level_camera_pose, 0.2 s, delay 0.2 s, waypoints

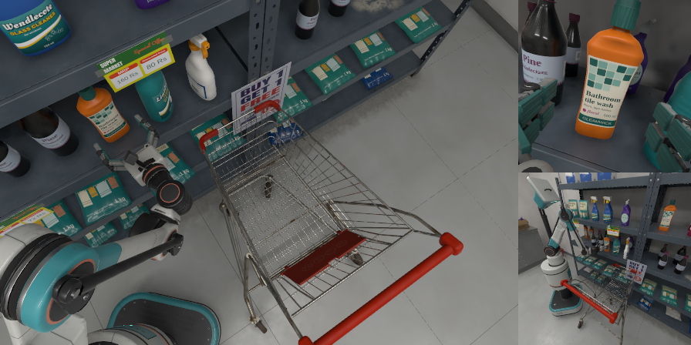R -331 884 415, -66 17 73, 74 0 67, 113. Camera 1844, 4 94 33, 100 -4 0
R417721354434517573574500567113

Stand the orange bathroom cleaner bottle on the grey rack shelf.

R429717336434517573574500567113
